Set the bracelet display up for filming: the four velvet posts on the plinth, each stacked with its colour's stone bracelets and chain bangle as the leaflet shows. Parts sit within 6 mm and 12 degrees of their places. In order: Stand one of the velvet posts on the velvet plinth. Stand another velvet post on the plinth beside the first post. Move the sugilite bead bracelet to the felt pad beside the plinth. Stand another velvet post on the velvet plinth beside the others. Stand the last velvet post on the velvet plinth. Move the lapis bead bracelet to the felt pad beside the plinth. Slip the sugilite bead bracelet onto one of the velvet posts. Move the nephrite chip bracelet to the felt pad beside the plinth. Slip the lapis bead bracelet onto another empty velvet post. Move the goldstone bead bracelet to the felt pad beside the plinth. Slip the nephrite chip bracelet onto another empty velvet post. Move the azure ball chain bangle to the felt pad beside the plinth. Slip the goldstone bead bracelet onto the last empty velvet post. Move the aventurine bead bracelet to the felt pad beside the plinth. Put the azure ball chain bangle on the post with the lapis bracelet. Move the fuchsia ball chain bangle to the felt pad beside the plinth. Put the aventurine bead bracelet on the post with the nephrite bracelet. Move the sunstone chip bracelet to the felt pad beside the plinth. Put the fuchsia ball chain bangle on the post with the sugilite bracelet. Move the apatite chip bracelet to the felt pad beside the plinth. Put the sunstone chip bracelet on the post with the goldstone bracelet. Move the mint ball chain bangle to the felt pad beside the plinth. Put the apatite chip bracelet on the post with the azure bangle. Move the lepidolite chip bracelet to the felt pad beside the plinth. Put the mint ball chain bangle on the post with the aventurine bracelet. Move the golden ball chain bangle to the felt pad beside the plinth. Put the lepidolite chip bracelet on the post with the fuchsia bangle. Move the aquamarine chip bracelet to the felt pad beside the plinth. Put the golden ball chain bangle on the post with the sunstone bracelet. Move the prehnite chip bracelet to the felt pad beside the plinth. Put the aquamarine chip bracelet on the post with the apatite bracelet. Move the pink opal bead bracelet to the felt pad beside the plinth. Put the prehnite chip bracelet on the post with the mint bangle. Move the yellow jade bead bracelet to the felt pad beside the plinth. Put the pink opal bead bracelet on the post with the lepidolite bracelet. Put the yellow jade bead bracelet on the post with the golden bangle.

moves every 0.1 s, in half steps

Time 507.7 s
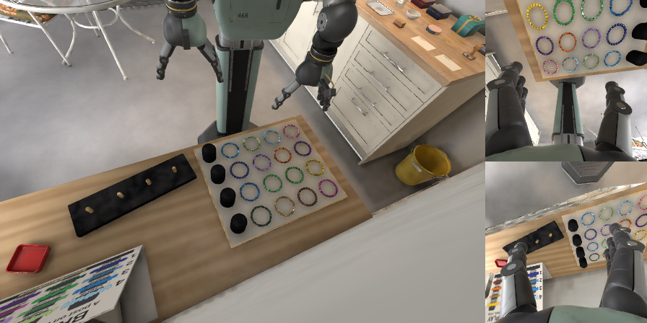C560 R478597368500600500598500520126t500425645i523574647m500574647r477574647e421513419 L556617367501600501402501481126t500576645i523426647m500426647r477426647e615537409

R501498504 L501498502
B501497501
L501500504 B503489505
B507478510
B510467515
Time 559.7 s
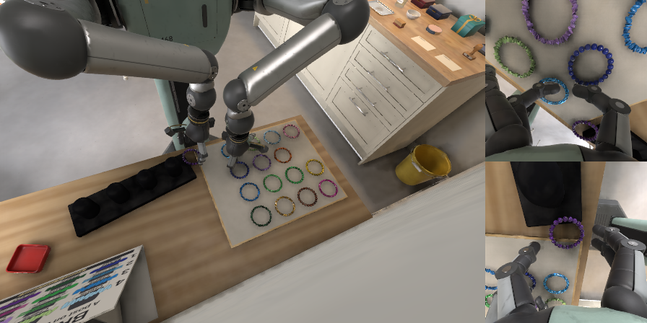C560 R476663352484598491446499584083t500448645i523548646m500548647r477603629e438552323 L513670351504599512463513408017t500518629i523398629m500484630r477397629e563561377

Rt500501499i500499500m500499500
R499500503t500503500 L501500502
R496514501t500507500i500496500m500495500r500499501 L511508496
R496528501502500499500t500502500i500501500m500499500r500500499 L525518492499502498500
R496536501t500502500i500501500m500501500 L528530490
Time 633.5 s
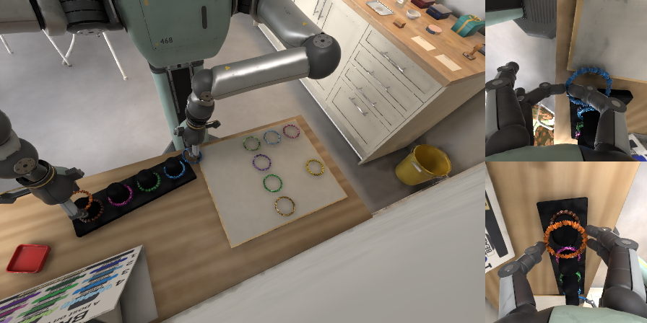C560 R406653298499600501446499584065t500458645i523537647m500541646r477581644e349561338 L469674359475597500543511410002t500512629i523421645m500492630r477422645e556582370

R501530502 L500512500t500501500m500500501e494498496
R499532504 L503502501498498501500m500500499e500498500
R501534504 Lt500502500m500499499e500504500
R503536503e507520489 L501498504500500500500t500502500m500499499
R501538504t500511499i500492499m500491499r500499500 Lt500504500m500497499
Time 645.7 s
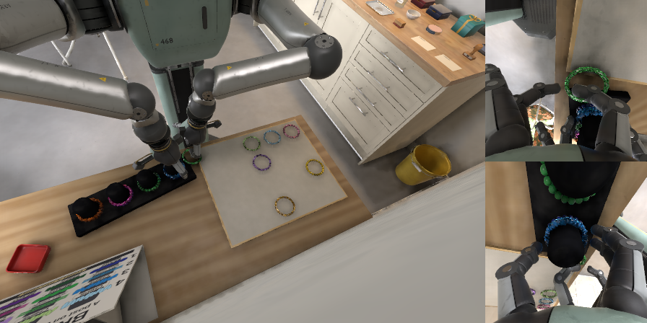C560 R462665336508599510430499571078t500451645i523546647m500547647r477602629e393558317 L471672359475597500543511410016t500518629i523400631m500484630r477398629e557581371

L562478502502522495500e535462522
R503492503 L581490502504532492500e543472528
R506482506499500503500 L588496504504534492500e542478530
R508480512497502503500 L588498504503534490500e534476526
R514486516495504504500 L588498504503536490500e532472525
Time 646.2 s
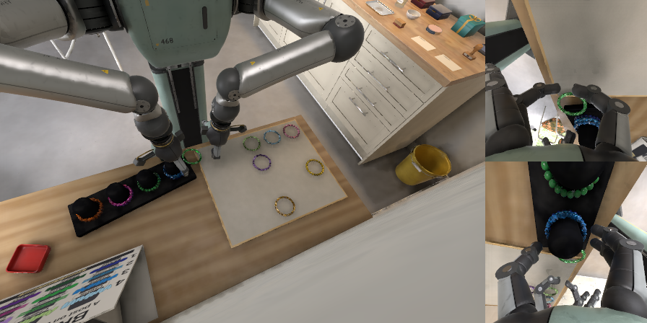C560 R463662338506599508431498572078t500451645i523546647m500547647r477602629e395555317 L493670359484598509515512402016t500518629i523400631m500484630r477398629e567572378

R518496523492508507500 L585498503501534491500
R525500531487510513500 L585498503501534491500
R531500534486512515500 L585498503501534489500
R531500534486514515500 L587498502501534489500
R527502531488512515500 L588498504499534490500
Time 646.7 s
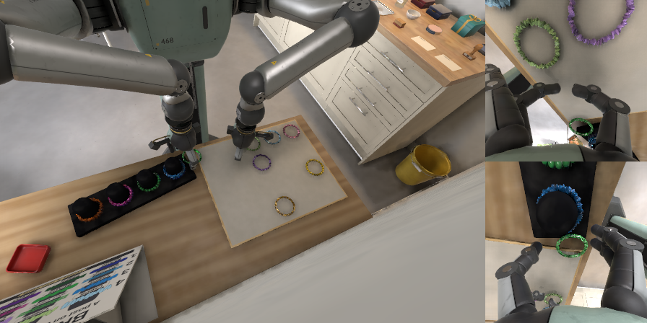C560 R470662345494600497439499579078t500451645i523546647m500547647r477602629e416553318 L517670359495599514484513402016t500518629i523400631m500484630r477398629e575566385

R525502530490510514500 L586498505499534490500
R525502530489510512500 L577498503499532490500e516480522
R522502528491510511500 L568496502499528492500e513480521
R515500520494508508500 L547496503498518494500e510488516
R508500510 L522498501
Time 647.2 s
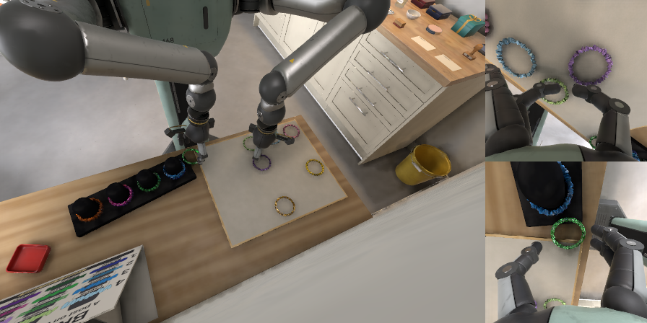C560 R476663352484598491446498584078t500451645i523546647m500547647r477602629e437553322 L535670360504599512463513408016t500518629i523400631m500484630r477398629e580562392

R501500504 L504500501499502498500
R498498501500500500500
hold
hold
hold
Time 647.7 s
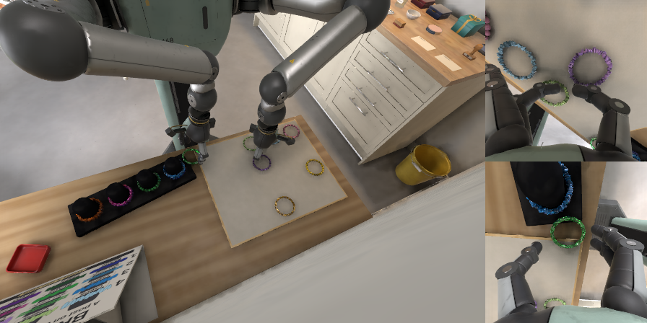C560 R476663352483598491446498584078t500451645i523546647m500547647r477602629e438553323 L535670360505599512462513408016t500518629i523400631m500484630r477398629e580562392

hold
R496500501 L496498501
hold
R496500501 L496498501
L496498501
hold
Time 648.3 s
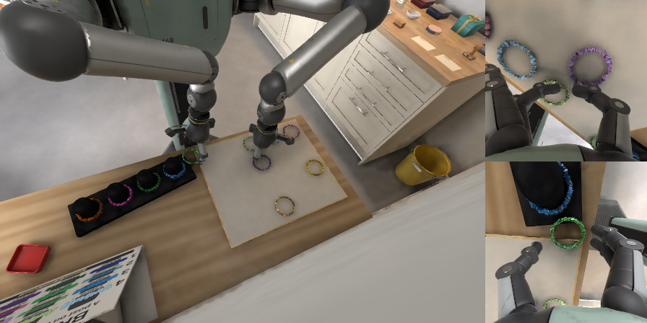C560 R476663352483598491446498584078t500451645i523546647m500547647r477602629e438553323 L535670360505599512462513408016t500518629i523400631m500484630r477398629e580561392

hold
R495512504 L509510497
R491526505 L521522493
R493536504499500498500e507522496 L525532492
R497538503t500502500i500499500m500498500e509520497 L519534494t500498500i500497498m500502500
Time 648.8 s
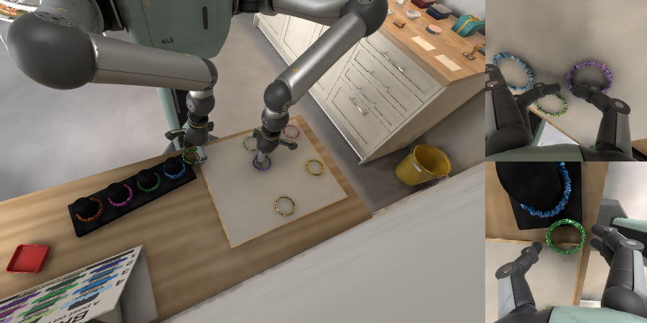C560 R475668352484598491446499584078t500451645i523546647m500547647r477602629e439556322 L538674358505599512462513408016t500518629i523400631m500484630r477398629e581564392

R497524503t500505500i500495500m500495500e505518496 L509524497t500495500m500505500
R497508503t500509500i500492500m500491500e498512494 L500510500t500495500
Rt500511500i500489500m500490500e497504497 Lm500505500
R498500501t500509500i500495500m500495500 Lt500497501m500505500
Rt500498500i500495500m500501500 Lt500497501m500505500
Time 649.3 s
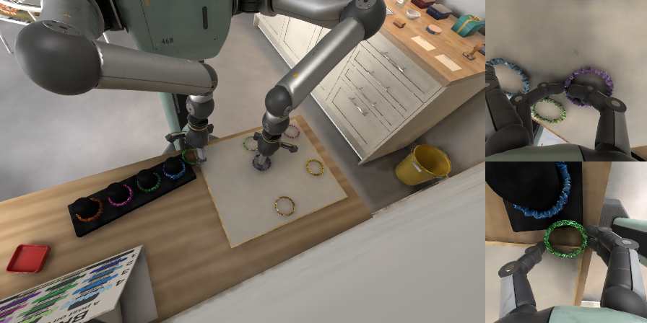C560 R475672352484598491446499584065t500458645i523538647m500541647r477602629e440558322 L539677357505599512462513408004t500512629i523398629m500490631r477398629e581566391

Rt500504500i500497500m500496500 Lt500500499m500503498
Rt500509499i500493499m500491499r500497503 Lt500499498i500503503m500505496r500501501
Rt500515498i500490499m500488499r500493506 Lt500497498i500505505m500507496r500502502
Rr500493506 Li500506505m500507497r500503503
Rt500515498i500489499m500488499r500493506 Lt500495499i500503502m500507497r500504504
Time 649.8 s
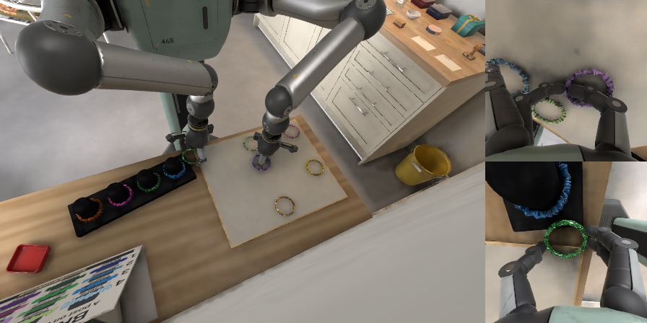C560 R475672352484598491446499584063t500459645i523537647m500540647r477596635e440558322 L539677358505599512462513408003t500512628i523403634m500492630r477400631e581566391

R499496503t500514498r500493505 L499496503t500495498i500503502m500508496r500505504
R501484504i500490498r500494504 L492482503500498500500i500504503m500509496r500506505
R501468504502500499500r500495503 L480468503500494500500t500494497i500506504m500510495r500506504
R498450501r500495503 L450470502501484504500t500493496i500506504m500510494r500506504
R492440496501500497500r500495503 L421482504503474508500
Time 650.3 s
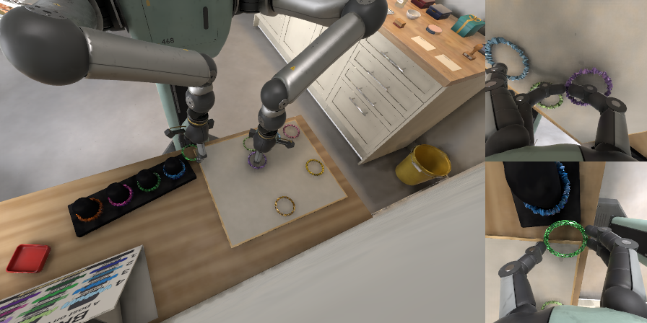C560 R475665353484598492446498584063t500459645i523537647m500540647r477588640e437554322 L535673358503599512468513406003t500512629i523409638m500492630r477408637e580564391

R486434490502500495500r500495503 L406488504503468508500t500492495i500504502m500511493r500505503
R476434481506500494500e425452496 L406490502501466508500e474510473
R462444469506500494500 L406490502501466510500t500491494i500503502m500513492r500504503
R450458460504500492500 L406492502501466510500
R444478454504500494500 L408494504499466509500t500490493i500503502m500515491r500503502
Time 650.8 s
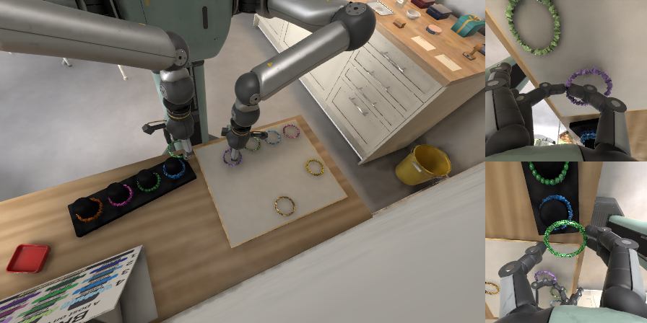C560 R466649344491600496446499584063t500459645i523537646m500540647r477583643e416544321 L507670358490599512500512401002t500512629i523413641m500492630r477413641e573568383

R440492449504500494500 L406496504497466510500
R440500449504500494500 L408496504498466511500t500489493i500504502m500516490
R440504447504500494500 L406498504498466511500t500488492r500502501
R443504450504500494500e410518509 L409500506497466510500i500504502m500517489r500503501e463520472
R447504455502502495500e422516514 L411500505496468508500
